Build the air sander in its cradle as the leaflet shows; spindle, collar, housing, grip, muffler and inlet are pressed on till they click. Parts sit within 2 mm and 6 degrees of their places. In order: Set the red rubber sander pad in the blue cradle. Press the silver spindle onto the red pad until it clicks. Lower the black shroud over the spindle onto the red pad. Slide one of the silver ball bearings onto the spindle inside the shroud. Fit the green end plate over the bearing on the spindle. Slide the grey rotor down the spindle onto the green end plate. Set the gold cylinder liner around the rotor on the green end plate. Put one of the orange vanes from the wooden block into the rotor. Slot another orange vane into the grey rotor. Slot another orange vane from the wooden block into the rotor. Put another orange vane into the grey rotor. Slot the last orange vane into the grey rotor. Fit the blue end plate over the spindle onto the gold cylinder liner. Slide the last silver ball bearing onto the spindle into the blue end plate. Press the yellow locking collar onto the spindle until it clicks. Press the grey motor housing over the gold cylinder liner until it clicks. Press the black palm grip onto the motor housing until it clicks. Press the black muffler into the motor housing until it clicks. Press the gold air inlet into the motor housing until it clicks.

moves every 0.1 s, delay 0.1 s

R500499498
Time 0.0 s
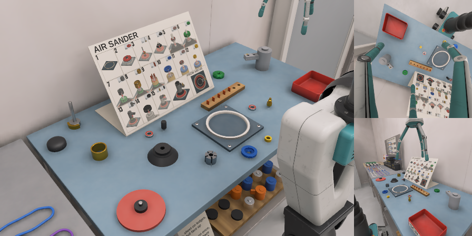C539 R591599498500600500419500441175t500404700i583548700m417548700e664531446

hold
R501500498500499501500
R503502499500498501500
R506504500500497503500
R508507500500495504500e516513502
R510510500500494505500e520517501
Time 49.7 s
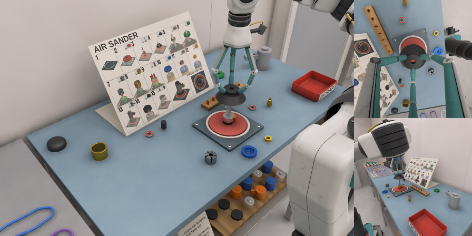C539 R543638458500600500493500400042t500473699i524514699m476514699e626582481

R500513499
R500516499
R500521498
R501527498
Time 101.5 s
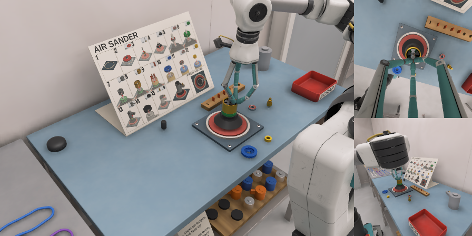C539 R547647455497600503586502551003t500492700i508505700m494503700e632590481

Rt500498500i502501500m498502500
Rt500496500i503502500m496502500
Ri501501500m496502500
hold
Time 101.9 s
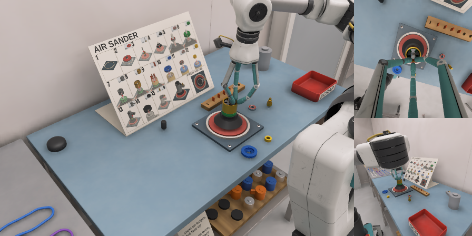C539 R547647455497600503586502551011t500488700i511506700m490506700e632590481

Rt500499500
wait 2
R500489499
R499480500t500498500i502501500m498501500
R497474506500502500500e501490499
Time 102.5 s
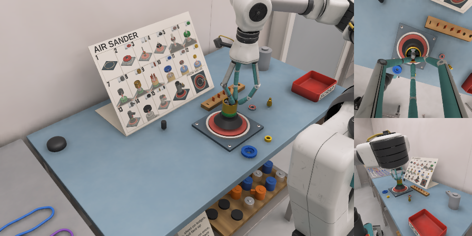C539 R547644455497600503586502551013t500487700i511506700m489506700e631589481

R493476515500504500500e499490499
R488486532499508499500e497494500
R483498547499511499500
R480512558498513498500
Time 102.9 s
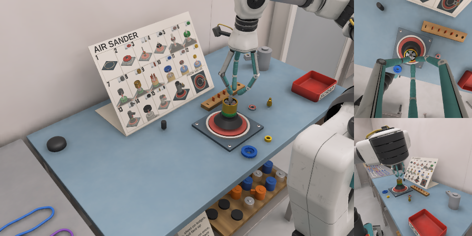C539 R544639464497600502590502544016t500486700i512507700m487507700e630587481

R479524562499514498500
R479534559499514498500
R481540552500512499500
R486541539500509499500
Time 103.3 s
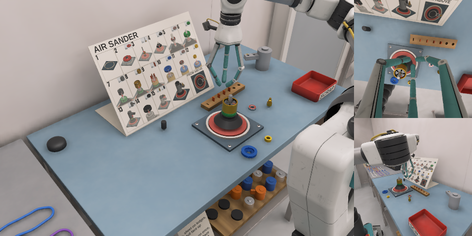C539 R538647480500600500595500532016t500486700i512507700m487507700e624591482

R491538526501506500500
R495529514
R498521506501502501500
R499514502
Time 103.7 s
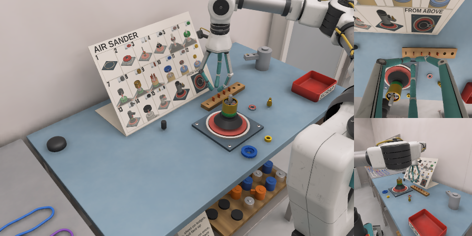C539 R535658489500600499597500526016t500486700i512507700m487507700e623595483

R500510500
R500506499
hold
R500501498
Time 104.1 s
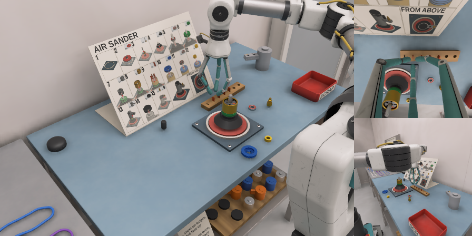C539 R534662490500600500597500525016t500486700i512507700m487507700e623596483

hold
hold
hold
R499503499
R499508499
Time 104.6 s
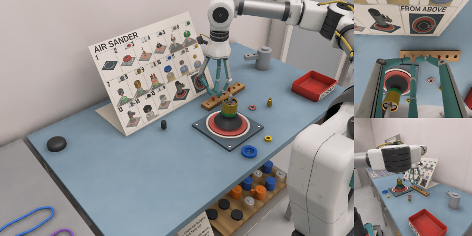C539 R535662490500600500597500525016t500486700i512507700m487507700e623596483

R499512499
R499514499t500503500i497498500m503498500e500503500
R500512499t500505500i496497500m505497500
R500509499t500505500i496497500m505497500
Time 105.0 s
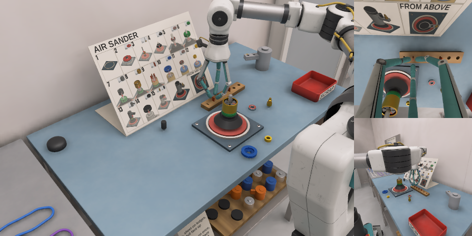C539 R534667490500600500597500525013t500487700i511507700m489506700e623597483

Rt500505500i495497500m505497500
Rt500505500i495498500m505497500
Rt500505500i495498500m505497500
Rt500503499i496498498m505497498
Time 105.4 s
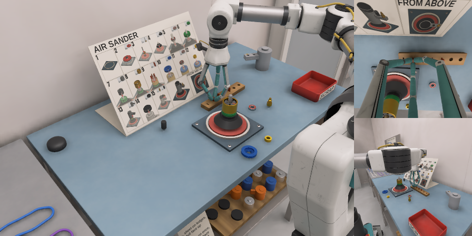C539 R534668490500600500597500525002t500493700i507504700m493504701e623598483

Rt500504498i494496497m506496497
hold
Ri495496497m506497497
hold
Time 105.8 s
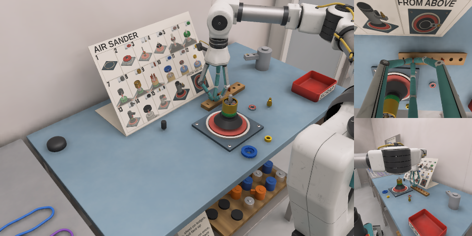C539 R534668490500600500597500525001t500493700i506504700m494503700e623598483

R500498499
R500491499
R500481498500501500500
R501467494500504500500
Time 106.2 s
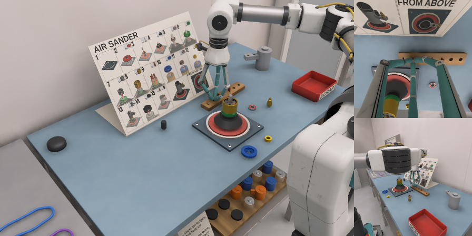C539 R534667490500600500597500525001t500493699i507504699m494503700e623597483

R502455487500508500500
R505446476500516499500
R508441466500524499500
R511443456500532499500
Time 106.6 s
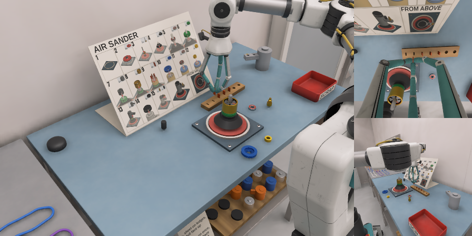C539 R535654486500600500599500514001t500493699i507504699m495503700e624592483

R514447448500537500500
R516454442500542500500e509479496
R516461439500545500500e507479496
R516474441499543499500e506482496
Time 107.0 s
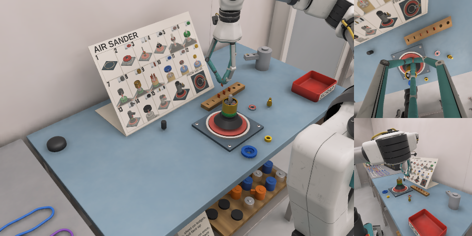C539 R540638470499600501597501474001t500493699i507504699m495503700e626585482

R514488448499538499500e503491498
R510503462499528499500e504498499
R506515475499518499500
R503519487499510500500
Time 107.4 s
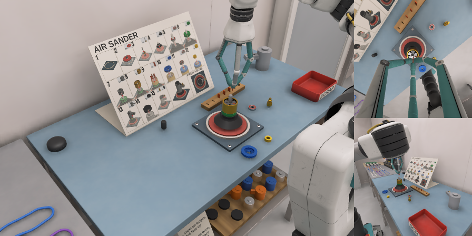C539 R544634455500600501579501439001t500493699i507504699m495503700e626582481

R501518493
R501513497
R500509498
R500505499
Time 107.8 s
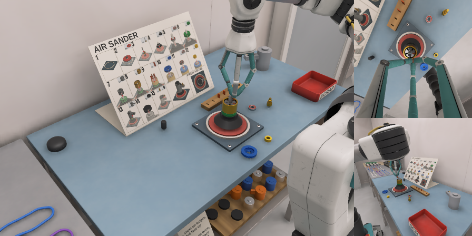C539 R545640453500600500575500434001t500493699i507504699m495503700e627584481

R500503499
hold
hold
R499500498
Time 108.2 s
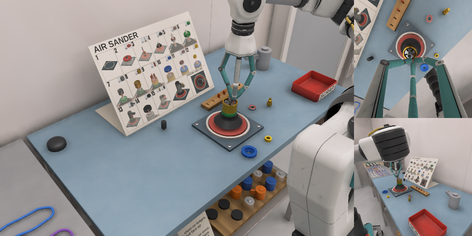C539 R545641453500600500575500434001t500493699i507504699m495503700e627585481

hold
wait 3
R495500499501501499500
R490502500502501499500
R490504500t500504498i496496498m504497498
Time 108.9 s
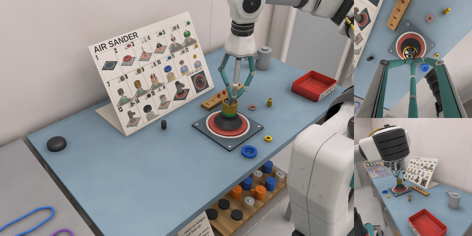C539 R544642453500600500575500434001t500493699i507504699m495503700e625585482

R493505499
R497504498
R499503497
R499503496
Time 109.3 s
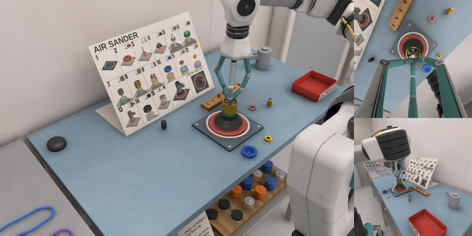C539 R542643453501600501575500434001t500493699i507503699m494503699e624585482

R499503496
R500503497
R500504498
R500505499
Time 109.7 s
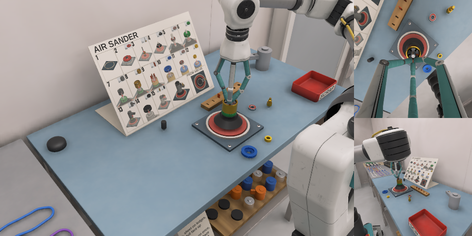C539 R542645453501600502575501434001t500493699i507503699m494503699e623586482

R500506499
hold
R500502499
hold
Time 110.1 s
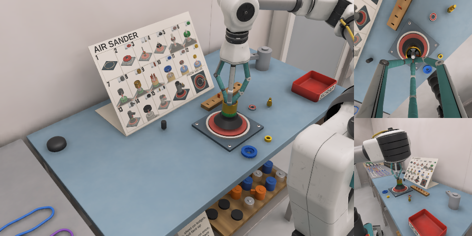C539 R542646453501600501575500434001t500493699i507503699m494503699e624586482

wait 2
Rt500502499i498498499m502499499
R500498498t500499500i500500501m500500501
Ri501500500m499500500
Rt500498500i501501500m498501500
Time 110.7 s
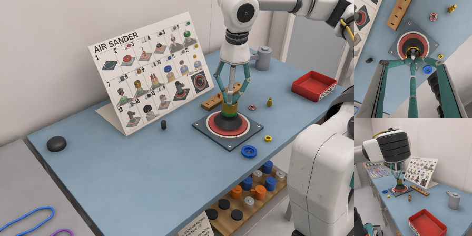C539 R542647453501600501575501434003t500492699i508504700m494504700e624586482

Rt500498500i502501499m498501499
Rt500497500i503502500m497502500
Ri502501500m497502500
Ri501501500
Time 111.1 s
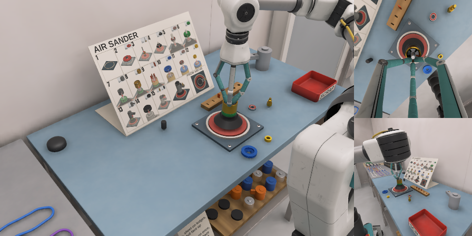C539 R542646453501600501575501434009t500489699i510505699m491505699e624586482

Rt500499500
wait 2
R500489499
R500480500t500498500i502501500m498501500
R499472505500496500500
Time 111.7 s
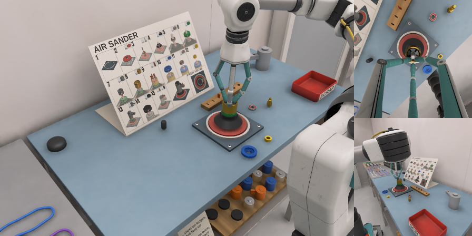C539 R542644453501600502575501434012t500487699i511506699m489506700e624585482

R499472513500490500500i502501500
R498479529500480500500
R499489543500470500500
R498503555499462500500e514507499
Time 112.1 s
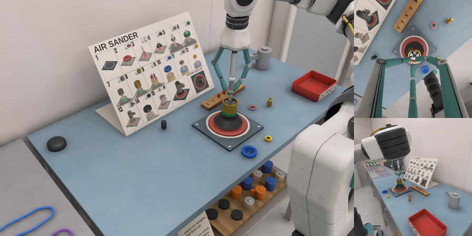C539 R541637463500600501588500452016t500486699i512507699m488507700e625584482

R498514562499458500500e511512500
R498524563500457500500e510513500
R499531561500458500500e507517501
R499537555501462500500
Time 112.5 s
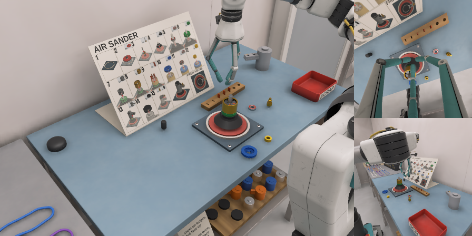C539 R540644481500600499600500491016t500486699i512507699m488507700e627588482

R499540547501467500500
R499539534501475500500
R499533522501483501500
R500525511
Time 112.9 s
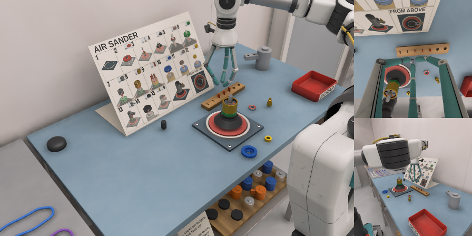C539 R540656494501600499598500521016t500486699i512507699m488507700e627593482

R500518504
R500511501
R499508499
hold
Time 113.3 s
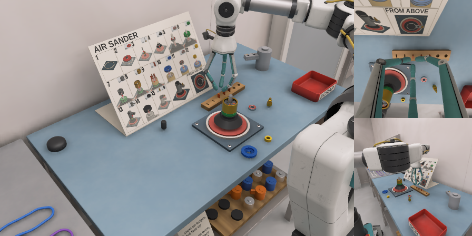C539 R540661495500600500597500525016t500486699i512507699m488507700e628595482

R500503498
hold
hold
hold
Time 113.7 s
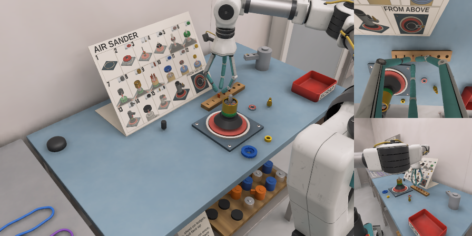C539 R540662495500600500597500525016t500486699i512507699m488507700e628596482

hold
R499503499
R499508499
R500512499
R500513499t500502500i498499500m503499500
R500512499t500504500i496498500m505497500
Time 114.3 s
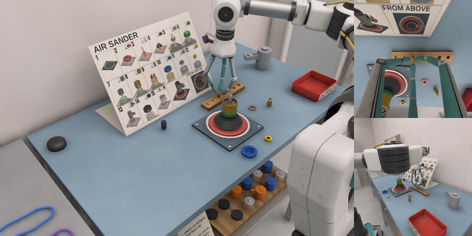C539 R540665495500600500597500525016t500486699i512507699m488507700e628597482

R500510499
Rt500504500i496498500m505497500
Rt500504500i496498500m505497500
Rt500504500i496498500m505497500
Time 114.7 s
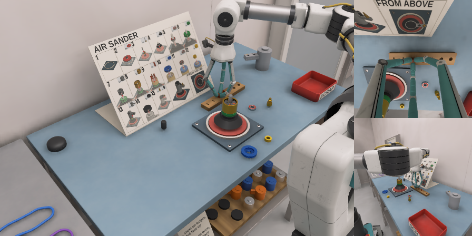C539 R540668495500600500597500525004t500491699i508505699m494504700e628598482

Rt500504500i496498500m501500500
Rt500502499i497498499m505497498
Rt500503498i495497497m507496496
Rm507496497
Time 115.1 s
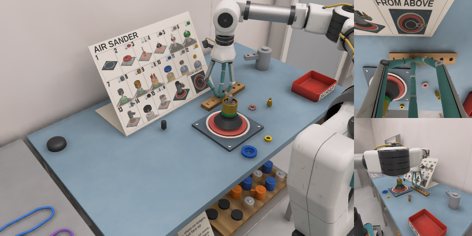C539 R540668495500600500597500525001t500493699i506504700m495503700e628598482

Rm505497498
hold
R500497498
R500491498
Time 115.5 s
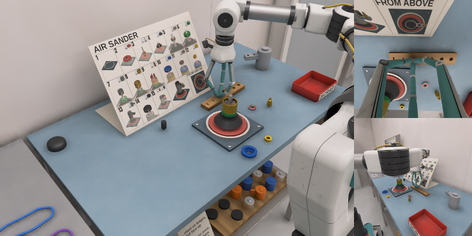C539 R540669495500600500597500525000t500493699i506504699m496502699e628598482

R500481498500499500500
R500467494500494500500
R501454489500487500500i497496499
R502447479500475499500
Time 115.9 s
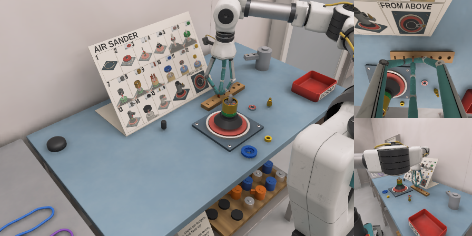C539 R540662495500600500596500528000t500493699i506504699m496502699e628596482

R503445470500463499500
R504451464500455499500e502480498
R504456462500452500500e503483498
R505464461500451500500
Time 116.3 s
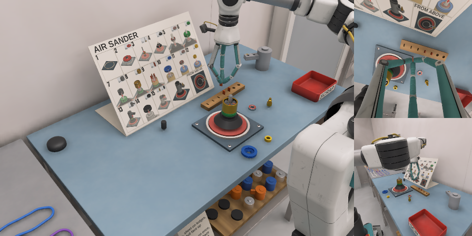C539 R541646486500600500578500562000t500492699i506503699m497502699e628589482

R505469460500450500500
R505475460500450499500
R504478461500450499500
R504485462499452499500
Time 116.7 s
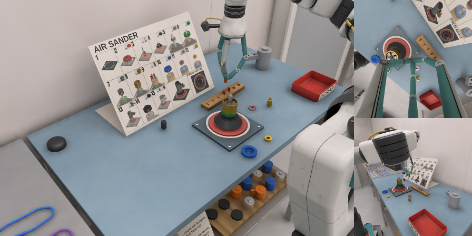C539 R543637474500600501534499594000t500492699i506503699m497502699e628587482

R504492465499456500500
R503503472499465500500i496496498m502498499e502504500
R503511480500476500500e505506500
R501515488500487500500e506507500
